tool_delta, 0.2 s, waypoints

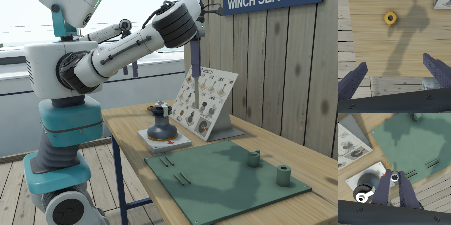R 86 139 930, 1 100 -1, -27 -1 -96, 18. L -225 210 1510, 0 100 0, 51 0 -86, 128. Base. Camera 429, -1 28 96, 100 5 0

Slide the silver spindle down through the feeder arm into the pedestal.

R452470491500499500492 L500500500 B500500500
